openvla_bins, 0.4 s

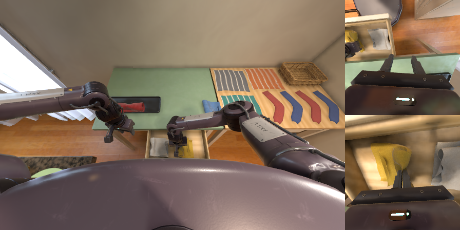R 53 213 802, 18 49 85, -98 10 15, 3. L -237 90 608, 0 49 87, -99 -15 8, 50. Base. Head 0 60. Camera 1505, 0 -49 -87

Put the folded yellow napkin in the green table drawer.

127 133 137 127 116 135 0 128 128 128 128 128 128 115 128 128 128 128 128
